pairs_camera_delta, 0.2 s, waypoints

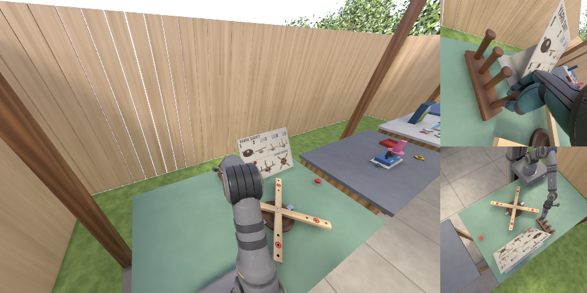R 78 196 846, 0 84 54, 55 -45 70, 10, tips 12 27 104, 18 50 105, 3 51 105. Base. Camera 727, 0 -84 -55

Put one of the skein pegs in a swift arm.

position x=+0 y=+0 z=+0 rotation rx=-0.1 ry=+0.0 rz=+0.0 grip=-10 thumb thumb_x=+1 thumb_y=+8 thumb_z=-2 index index_x=+0 index_y=-7 index_z=-2 middle middle_x=+0 middle_y=-3 middle_z=-1 | base forward=+0 left=+0 turn_left=+0.0
